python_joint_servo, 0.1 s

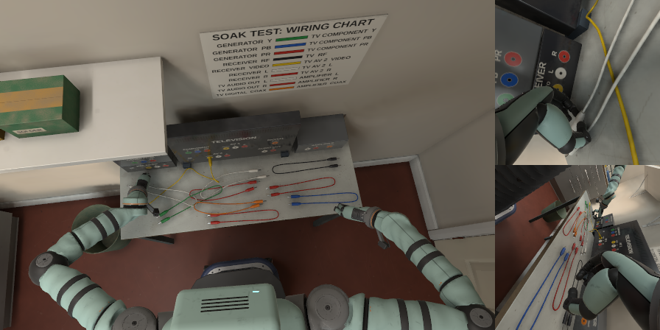R joints 89 126 -113 129 146 -27 -98, 349 -401 125, 39 -12 -91, 29 96 0, 8, tips 14 25 91, 15 54 92, 5 37 62. L joints 63 70 -81 106 38 -61 72, 544 311 0, 14 38 -91, -94 33 -1, 4, tips 14 -27 90, 15 -50 91, 5 -36 62. Torso joints 200. Base. Camera 224 -50 1218, 28 -4 -96, -12 -99 0
right.servo_j([1.551, 2.201, -1.977, 2.247, 2.542, -0.478, -1.706])
right.gripper.move(0.008)
right.move_thumb(0.014, 0.025, 0.091)
right.move_index(0.015, 0.054, 0.092)
right.move_middle(0.005, 0.037, 0.062)
left.servo_j([1.103, 1.216, -1.420, 1.846, 0.668, -1.063, 1.264])
left.gripper.move(0.004)
left.move_thumb(0.014, -0.027, 0.090)
left.move_index(0.015, -0.050, 0.091)
left.move_middle(0.005, -0.036, 0.062)
torso.move(0.200)
base.move(0.000, 0.000, 0.000)

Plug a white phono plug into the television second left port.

right.servo_j([1.551, 2.202, -1.974, 2.248, 2.541, -0.478, -1.703])
right.move_thumb(0.015, 0.025, 0.091)
left.servo_j([1.100, 1.214, -1.422, 1.843, 0.663, -1.062, 1.264])
left.gripper.move(0.000)
left.move_thumb(0.015, -0.034, 0.087)
left.move_index(0.016, -0.043, 0.088)
left.move_middle(0.005, -0.036, 0.059)
